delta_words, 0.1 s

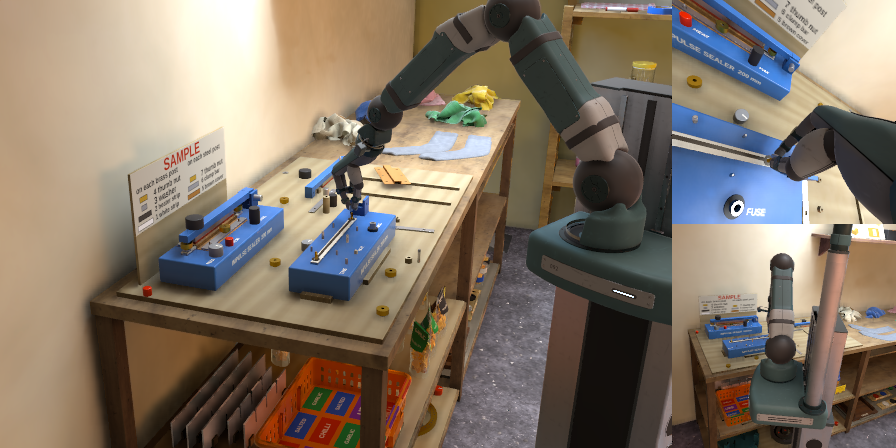R 40 587 1593, 13 99 -11, -74 17 66, 0, tips 15 38 124, 17 53 125, 7 44 68. Base. Camera 701, 0 37 93, 100 -1 0

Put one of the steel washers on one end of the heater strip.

R up 8t500502500i501498500m500500500 B500500500
